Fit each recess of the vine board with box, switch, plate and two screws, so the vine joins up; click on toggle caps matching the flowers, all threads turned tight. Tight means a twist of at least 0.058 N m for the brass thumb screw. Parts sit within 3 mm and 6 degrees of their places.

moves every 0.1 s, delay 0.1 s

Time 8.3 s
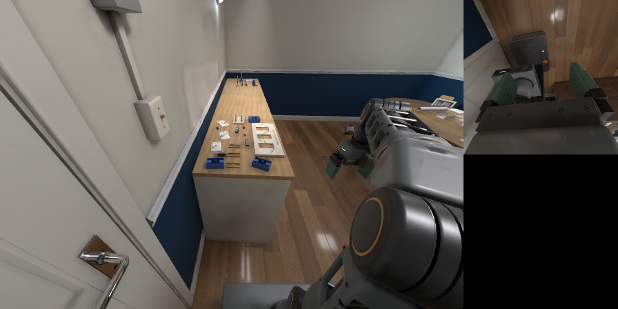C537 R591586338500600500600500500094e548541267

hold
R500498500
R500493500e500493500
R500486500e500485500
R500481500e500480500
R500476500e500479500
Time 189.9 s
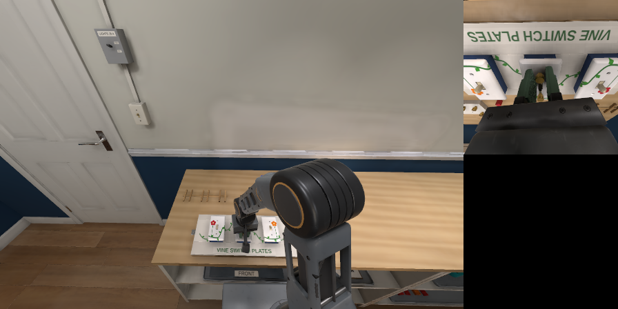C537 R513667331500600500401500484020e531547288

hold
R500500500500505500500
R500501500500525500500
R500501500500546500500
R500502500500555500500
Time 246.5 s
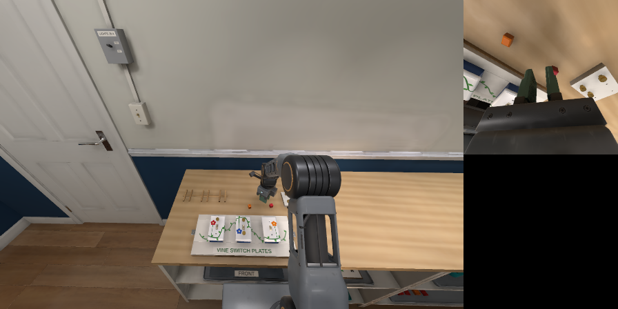C537 R545666376500600500555500583020e544562312

R535504517500450499500
R535504517501450499500
R535505517501449500500
R534505516500451500500
R533504515500453500500
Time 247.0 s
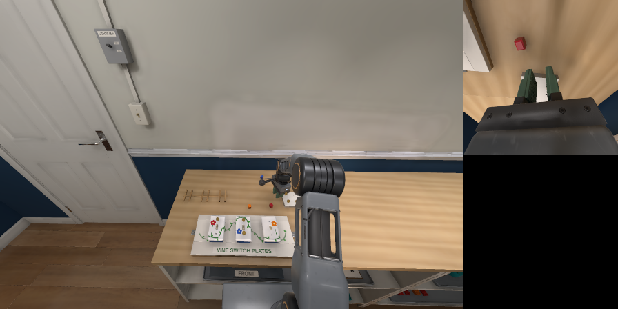C537 R564668386500600500463500593020e553570318

R527503513500460500500
R519503509501472500500
R511502505501484500500
hold
R501500500500499499500
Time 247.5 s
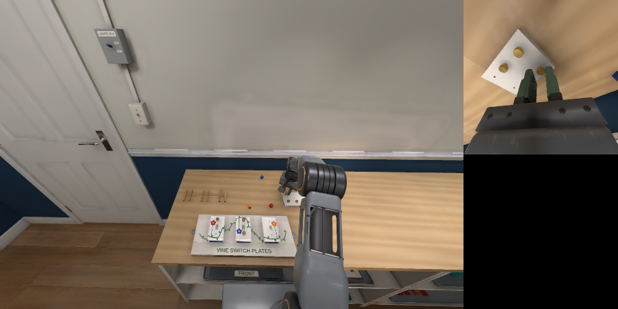C537 R577670392500600500415500553020e560577322

hold
R499499500500500500500
hold
hold
hold
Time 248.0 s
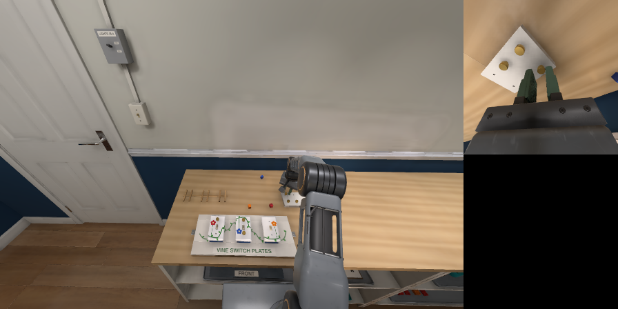C537 R577670392500600500414500552020e560576322

R499507500
R499513501
R499514501
R500510500
R500505500
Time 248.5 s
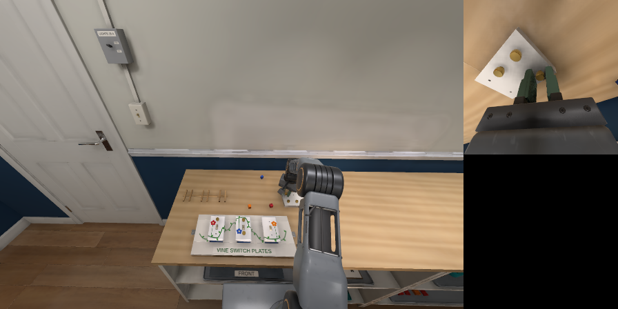C537 R577675392500600500414500552020e560579323

R500502500
hold
hold
R500500500500499500480
hold
R500500500500500500500
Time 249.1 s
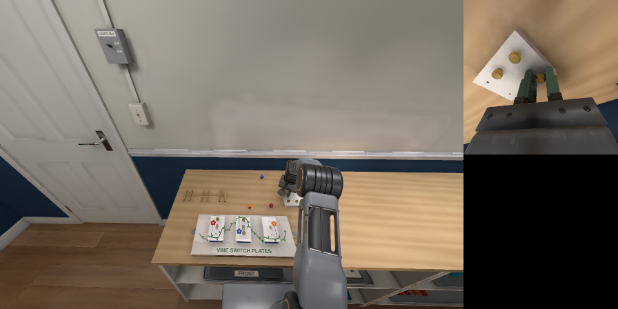C537 R577676392500600500414500551020e560579324

hold
hold
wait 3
R500490500
R498480498
R487475492500496500500
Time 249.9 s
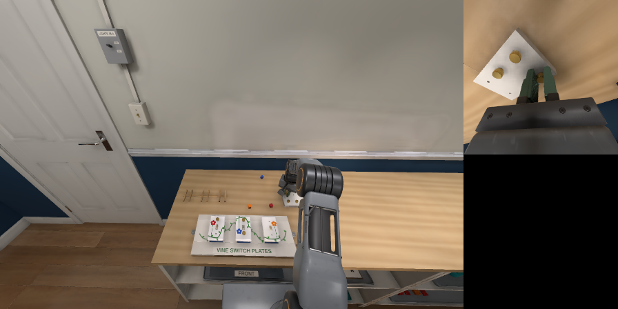C537 R577674392500600500414500551014e560579323

R475476485500492500500
R464482477500489500500
R458489473500487500500
R454492471499486500500
R454492471499486501500
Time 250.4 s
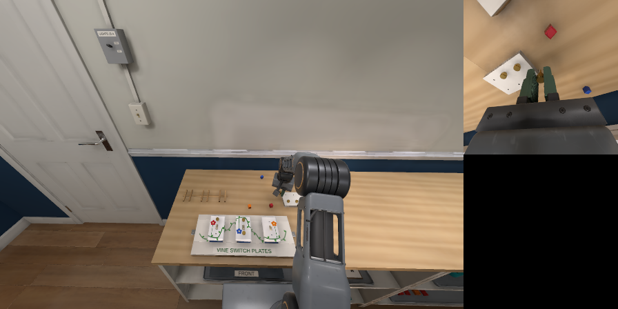C537 R562664382501600501407500537014e552565314

R454493471500487501500
R454493471500486500500
R454492471499486500500
R454492471499486500500
R454493472500486501500
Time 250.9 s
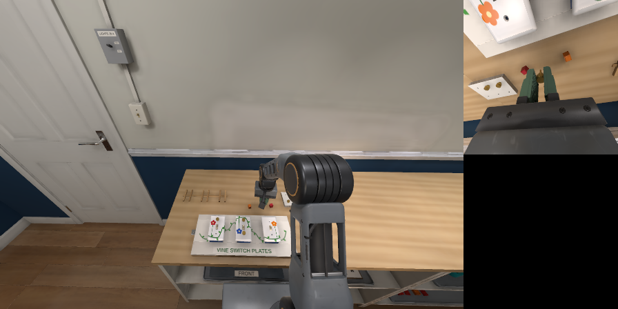C537 R537660366501600500401501511014e540554303

R454493472500486501500
R454492471499486500500
R454492471499486500500
R453493471500486501500
R454493472500486501500
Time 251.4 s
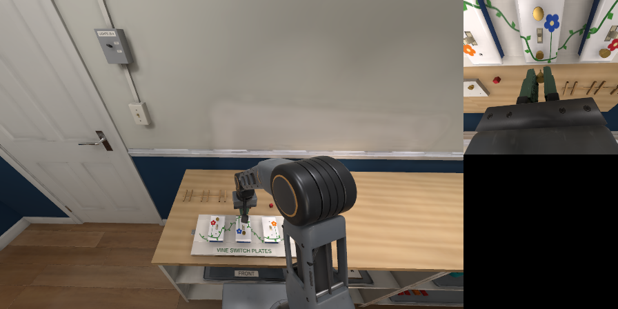C537 R511656350501600500401501484014e532549291

R454492472499486500500
R455494472499487500500
R462503477500489501500
R472513483500492501500
R485519492499496500500
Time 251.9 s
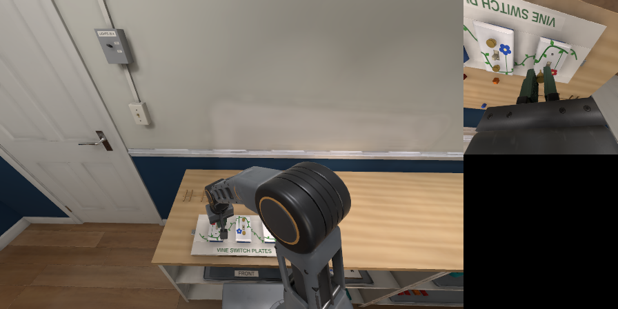C537 R488653334500600501408501460014e524547284

R495520498
R500513500
hold
R500500500
hold
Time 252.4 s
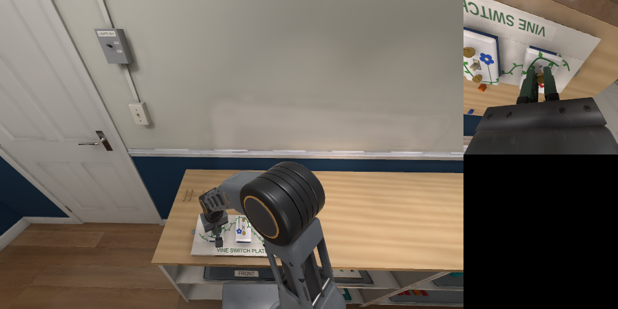C537 R484661332500600500410500457014e520550288

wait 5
R500502500501499501500
R499504500
R499504501
R499503501
R500503499
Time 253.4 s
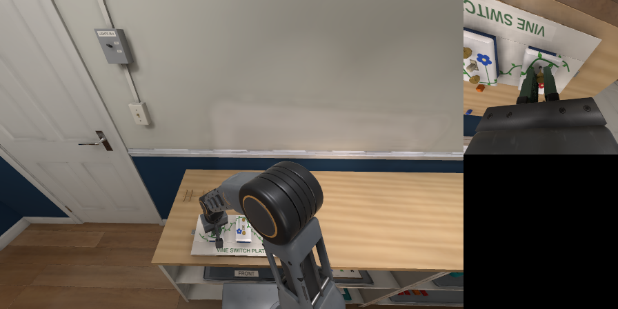C537 R484662332500600501410500456014e519550288

R501503498
R501503499
R500503500
R500502500
hold
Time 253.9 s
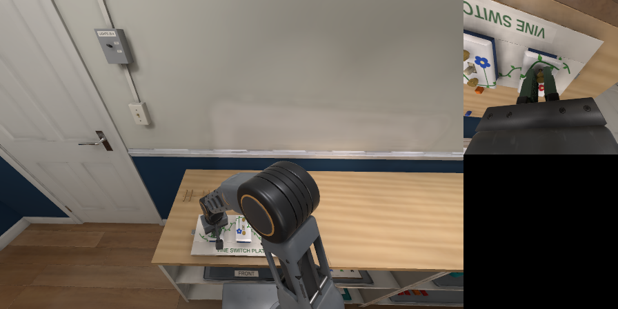C537 R484664332500600501410500456014e519551289

hold
R500504500
R500507500
R500505500
R500502500
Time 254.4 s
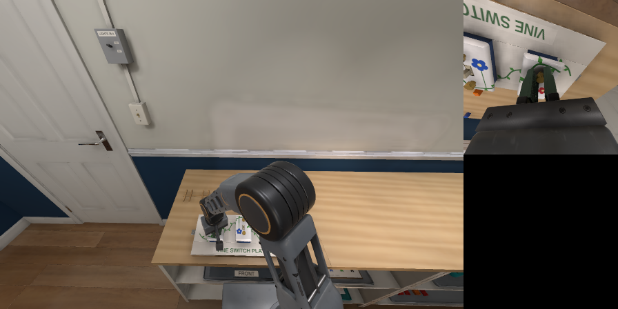C537 R484666332499600501410500456014e518552290

hold
hold
R500501500500524500500
R500501500500548500500
R500501500499555500500
R500501500499556500500
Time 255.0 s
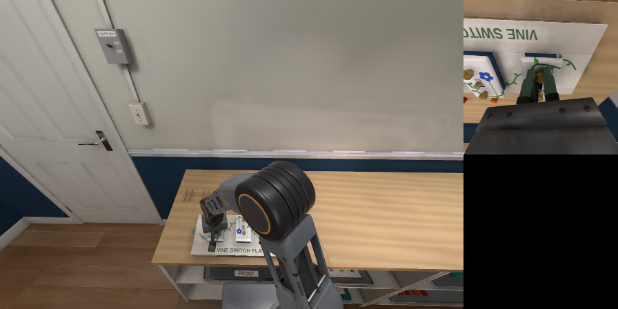C537 R484666332499600501401500490014e518552290

R500502500500557500500
R500502500500556500500
R500502500499556500500
R499502500499557500500
R499502500500557500500
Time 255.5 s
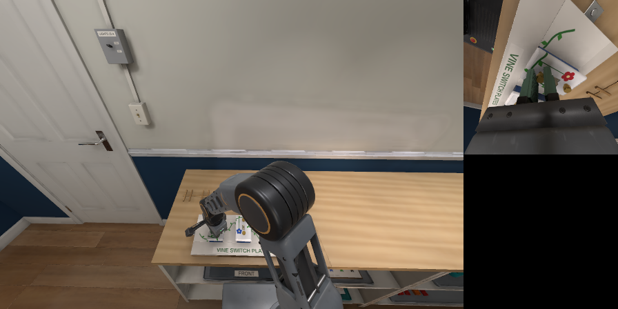C537 R484666332500600500443500582014e518552290

R499502500500557500500
R499502501500556501500
R499502501500556501500
R499502501500556500500
R499502501500557500500
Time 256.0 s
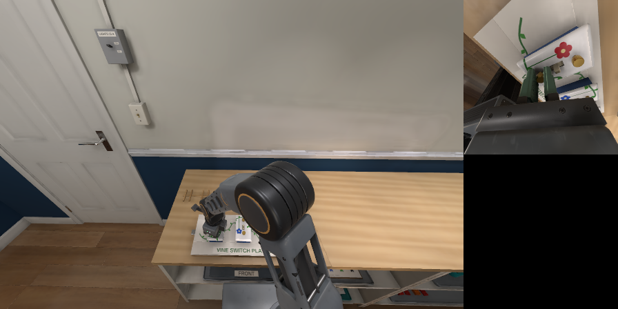C537 R484666332500600500545500589014e518552290

R499502501500557501500
R500502501500556501500
R500502501500556500500
R500502501500557500500
R500502501500557500500
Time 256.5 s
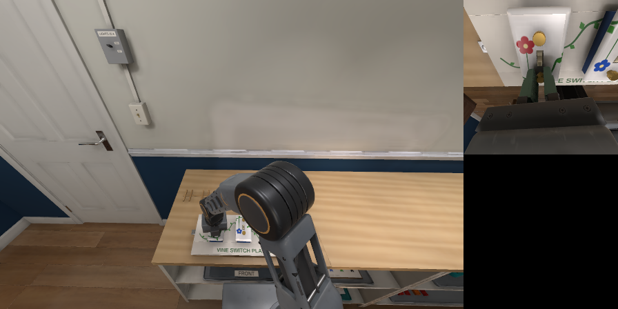C537 R484666332500600500600500504014e518552290

R500502501500556500500
R500502501500556500500
R500502501500556500500
R500502501501556500500
R500502501501556500500
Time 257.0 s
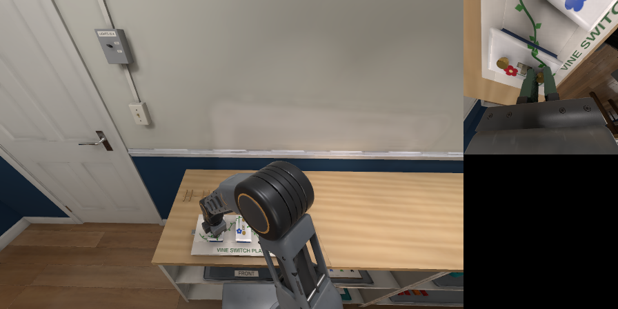C537 R484666332500600500551500414014e518552290

R500502501500557501500
R500502501500553501500
R500502501500532500500
R500502501500511500500
hold
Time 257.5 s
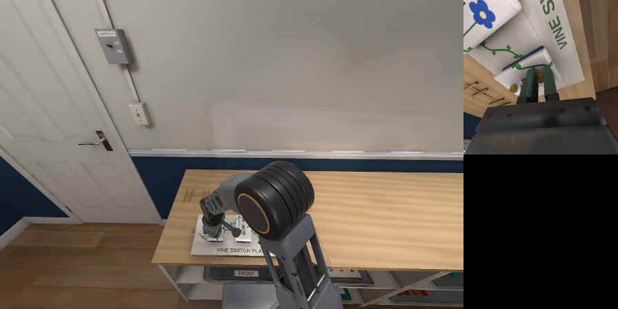C537 R484666332500600500463500407014e518552290

hold
R500502500500500500510
R500502500500500500506
hold
hold
R500499501
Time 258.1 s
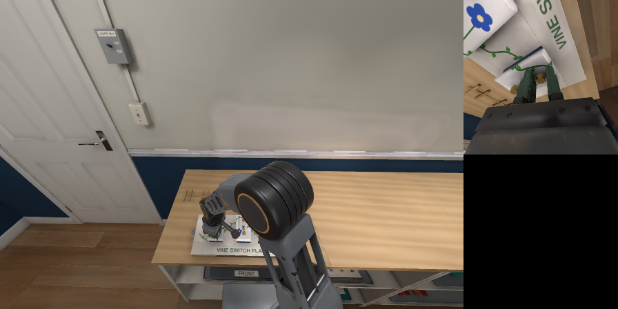C537 R484667332500600500461500408020e517552290

R500492500500497500500
R500486500500491500500
R501490500500474500500
R500497501501457500500
R500500500500448500500
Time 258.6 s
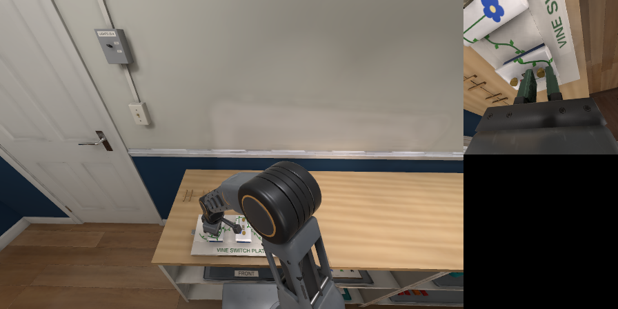C537 R484663332500600500480500402020e519550288

R500500499500445500500
R500500500500444500500
R500500500500444500500
R500500500500444500500
R500500500500444500500
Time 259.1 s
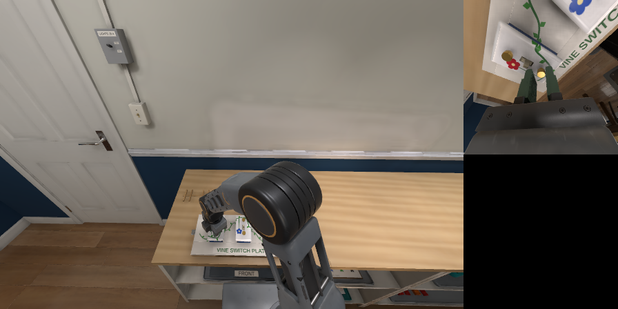C537 R484663332500600500574501433020e519550288

R500500500500443500500
R500500500500444500500
R501500500501444500500
R501500500501444500500
R500500500500443499500
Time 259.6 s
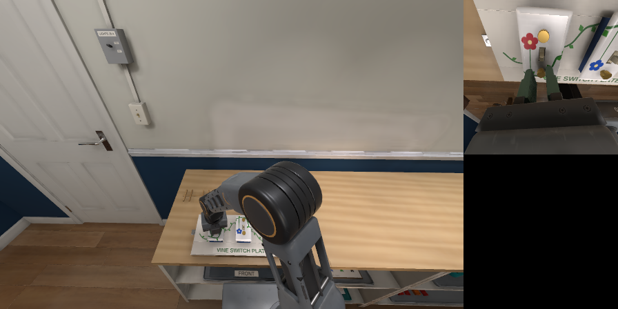C537 R484663332499600500595500532020e519550288

R500500500500443499500
R500500500500444500500
R500500500500444500500
R500500500500444500500
R500500500500444500500
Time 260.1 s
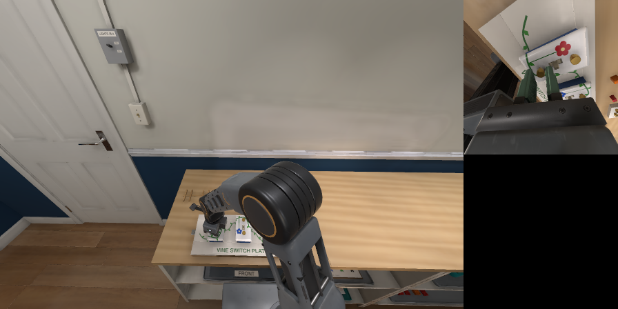C537 R484663332500600500517500599020e519550288

R500500500500444500500
R500500500500444500500
R500500500500444500500
R500500500501443500500
R500500500501445500500
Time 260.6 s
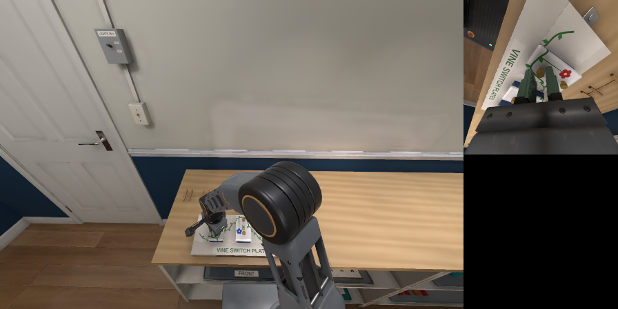C537 R484663332500600500422500562020e519550288

R500500500500444500500
R500500500500447500500
R500501500500453500500
R500506500500470500500
R500512500500487500500
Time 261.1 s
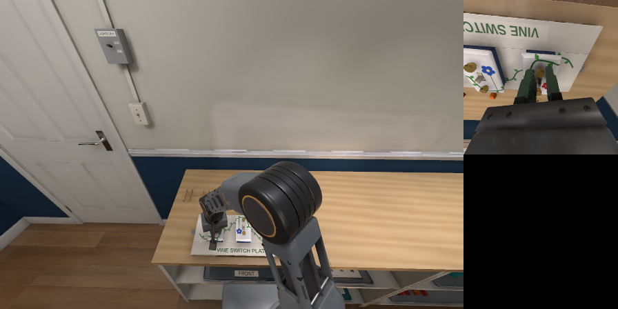C537 R484663332500600500406500467020e519550288

R501509501500496500500
hold
R500500500
hold
R500500500500500500480
hold
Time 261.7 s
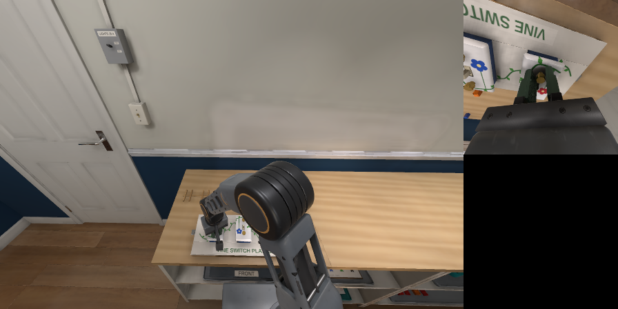C537 R484666332500600500410500456020e518552290

hold
hold
hold
hold
R500500500500504500500
R500501500500524500500
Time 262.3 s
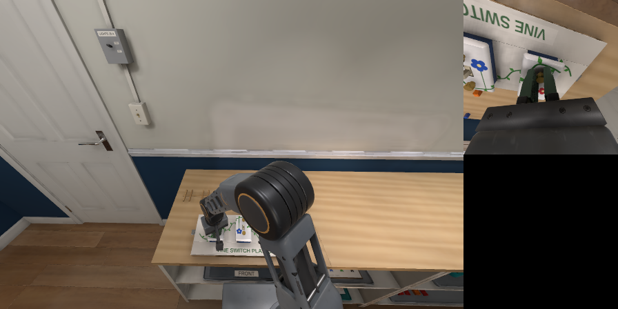C537 R484666332500600500410500457013e518552290

R500501500500545500500
R500501500500554500500
R500501500500556500500
R499501500500556500500
R499501500500557500500
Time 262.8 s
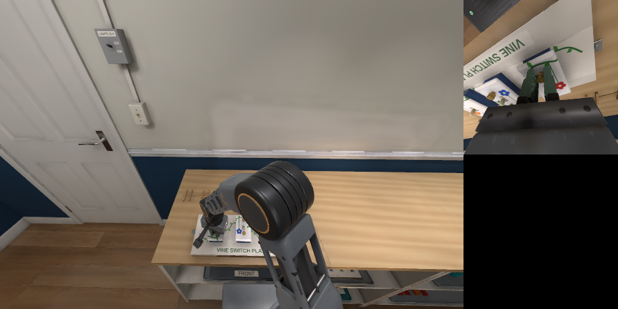C537 R484666332500600501409500542013e518552290

R499502500500556501500
R499502500500556501500
R499502500500557500500
R499502500500556500500
R499502501500556501500
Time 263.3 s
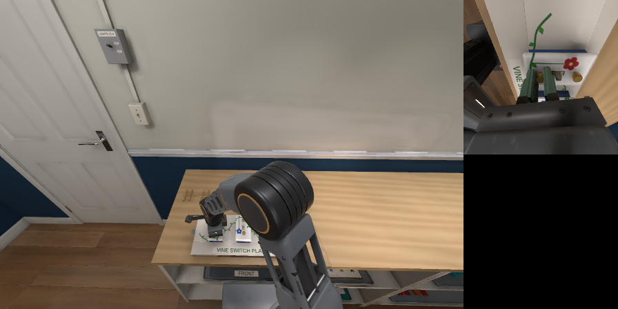C537 R484666332500600500494500600013e517552290

R499502501500556501500
R499502501500556500500
R499502501500556500500
R499502501500557501500
R499502501500557501500
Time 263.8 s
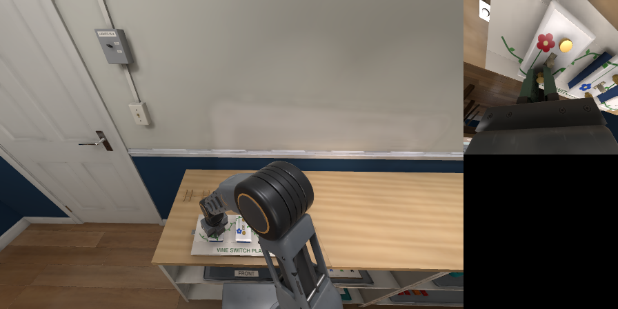C537 R484666332500600500584500554013e517552290

R499502502500557500500
R499502502500556500500
R500502502500556500500
R500502502501556500500
R500502501501556500500
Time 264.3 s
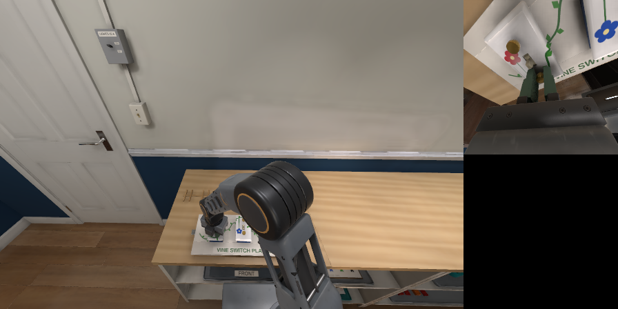C537 R484666332500600500588500452013e517552291

R500502501500556501500
R500502501500556501500
R501502501500556500500
R501502501500556500500
R501502501500552500500
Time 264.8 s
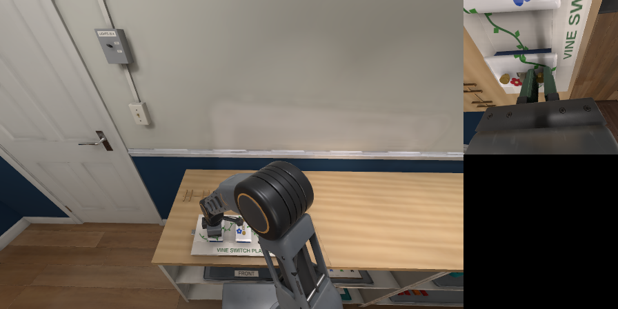C537 R484666332500600500500500400013e518552290

R501502501500533500500
hold
R501502500500502500500
hold
hold
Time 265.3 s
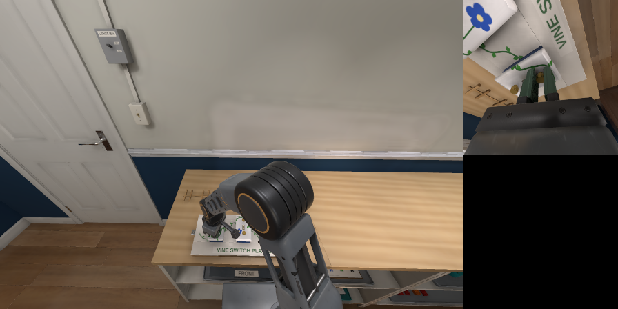C537 R484666332500600500460500408013e518552290

R501502500500499500510
R501502500500499500506
hold
hold
R500498500
R500492500500498500500
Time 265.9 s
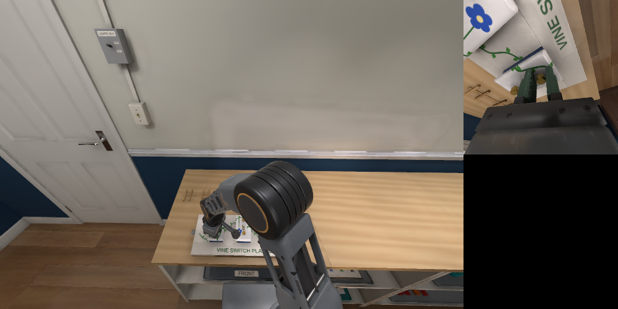C537 R484667332500600500461500408019e517552291

R500486500500492500500
R500489500500475500500
R499496500500458500500
R500500500500448499500
R500500500500444500500
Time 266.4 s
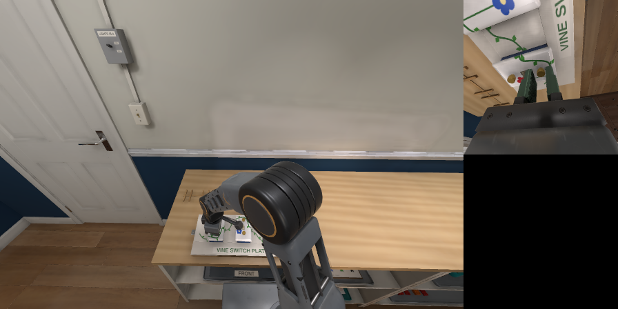C537 R484663332500600500496500400019e519550288

R500500500500444500500
R500500500500445500500
R500500500500443500500
R500500500500443500500
R500500500500444500500
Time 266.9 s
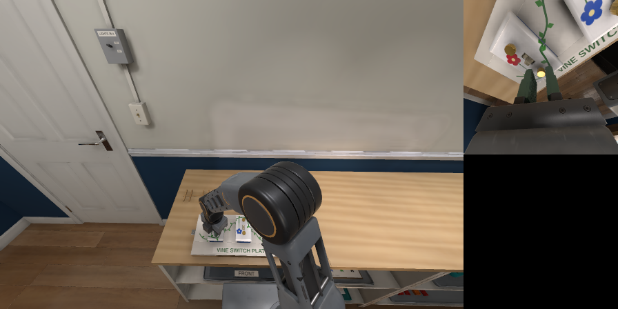C537 R484663332500600500586500449019e519550288

R500500500500444500500
R500500500500444500500
R500500500500444500500
R500500500500444500500
R501500500500444499500
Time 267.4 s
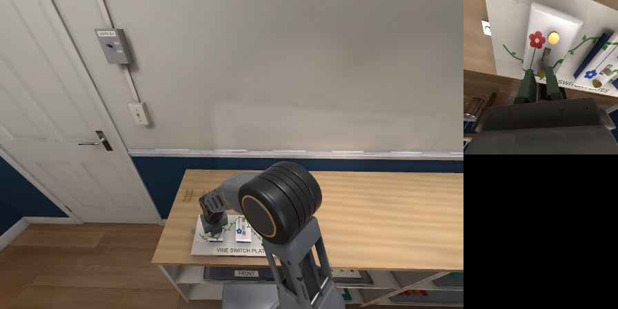C537 R484663332500600500586500551019e519550288

R501500500500443499500
R500500500500444500500
R500500500500444500500
R500500500500443500500
R500500500500444500500
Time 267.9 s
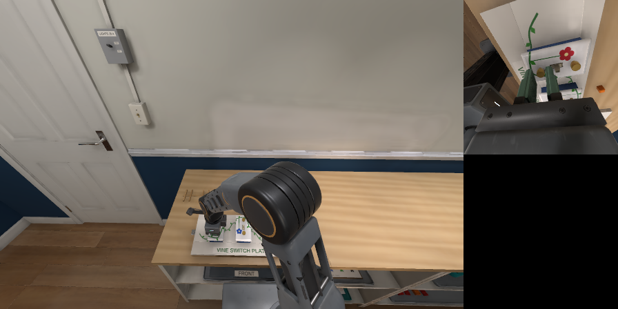C537 R484663332500600500496500600019e519550288

R500500500500444500500
R500500500500444500500
R500500500500444500500
R500500500500444500500
R500500499500445500500
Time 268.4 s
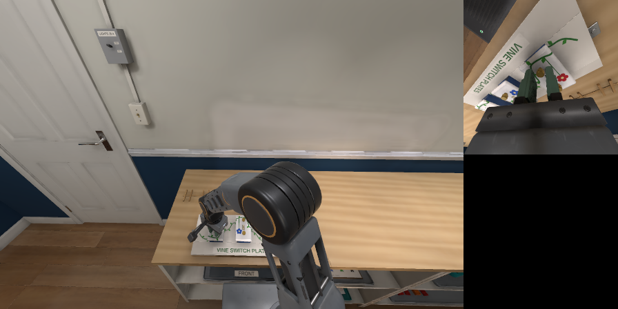C537 R484663332500600500410500544019e519550288

R500500499500447500500
R500501500500453500500
R500507501500470500500
R500512500500488500500
R500509500500496500500
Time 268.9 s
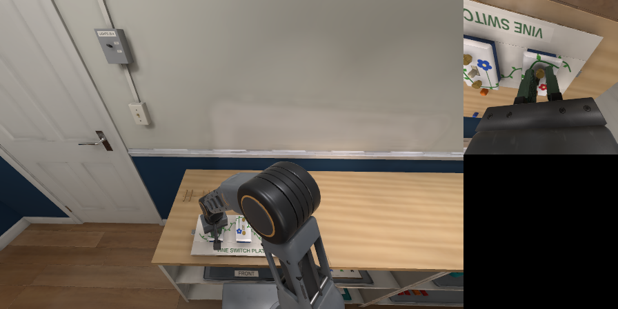C537 R484664332500600500409500459019e518551289

hold
hold
hold
R500500500500501500481
hold
hold
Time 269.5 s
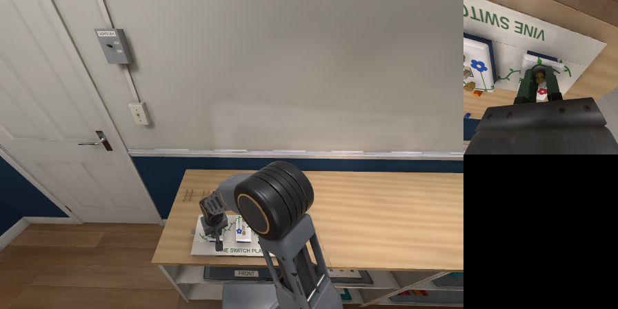C537 R484666332500600500410500457019e517552290

hold
hold
hold
R500500500500512500500
R500501500500535500500
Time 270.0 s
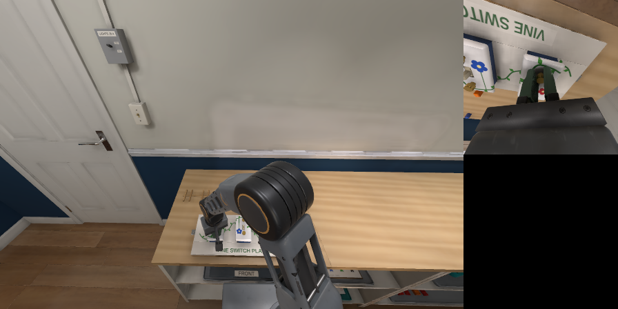C537 R484666332500600500409500459014e517552290

R500502500500551500500
R500502500500555500500
R500501500500556500500
R500501500500556500500
R500501500500556500500
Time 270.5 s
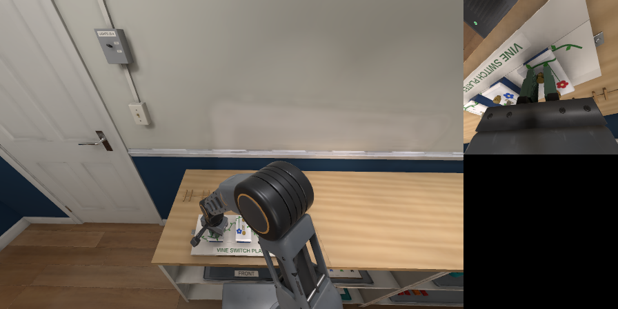C537 R484667332500600501415500552014e517552290

R500501500500556500500
R500501500500556500500
R500501500500557500500
R500501500500556500500
R500501500500556500500
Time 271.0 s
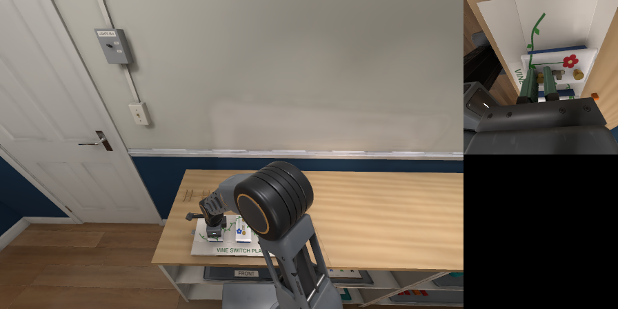C537 R484667332500600501505499600014e517552290

R500501500500556500500
R500501500500555500500
R500501500500555500500
R500502500500556500500
R500502500500556500500
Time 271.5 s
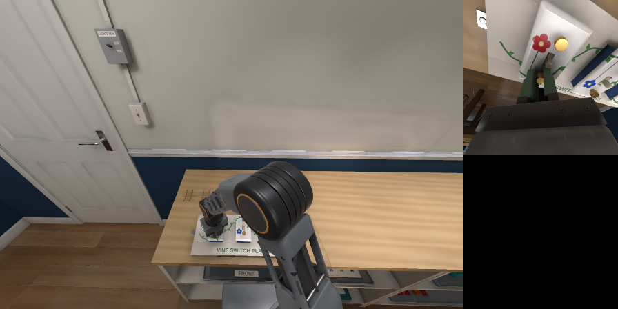C537 R484667332501600500590499544014e517552290

R500502500501556500500
R500502500501557500500
R500502500500557500500
R500502500500556500500
R500502500501556500500
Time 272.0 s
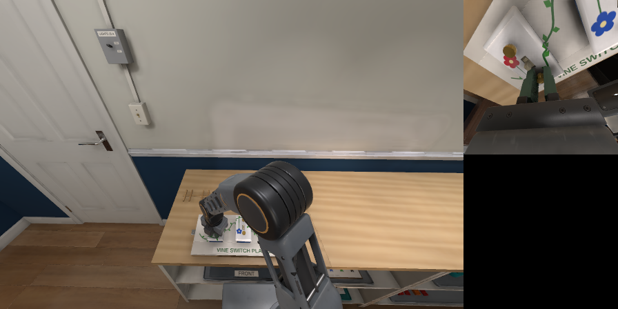C537 R484667332501600500582500442014e517552290

R500502500501556500500
R500502500500556500500
R500502500500556500500
R500502500500556500500
R500502500500543500500
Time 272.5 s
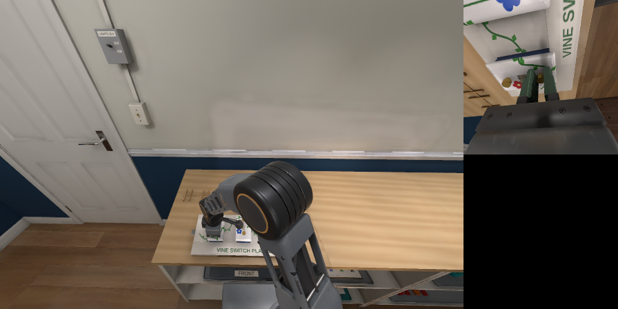C537 R484667332501600500488500401014e517552290

R500502500501520500500
R500502500501505500500
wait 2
R500502500500499500510
R500502500500499500506
hold
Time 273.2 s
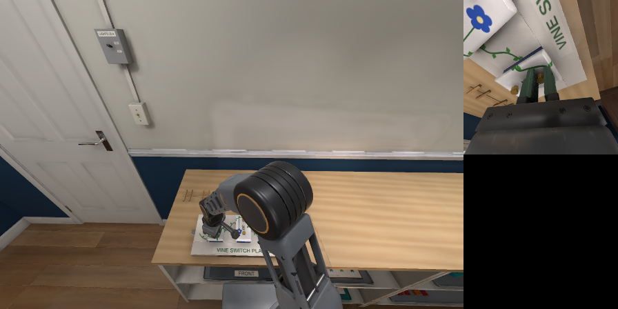C537 R484667332500600500460501408014e517552290

hold
hold
hold
R500495500500499500500
R500487500500497500500
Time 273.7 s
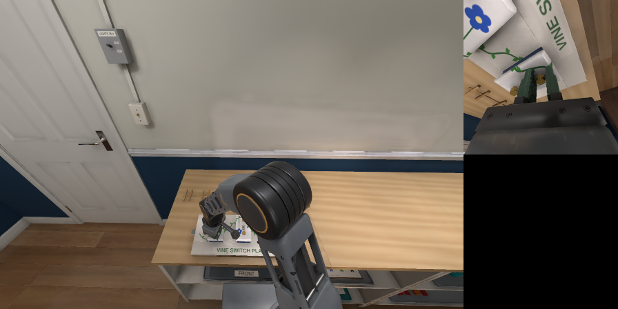C537 R484667332500600500461501408020e517552291

R500486500500485500500
R500492500500466500500
R500498501499452500500
R500500500499446500500
R500500500500445500500
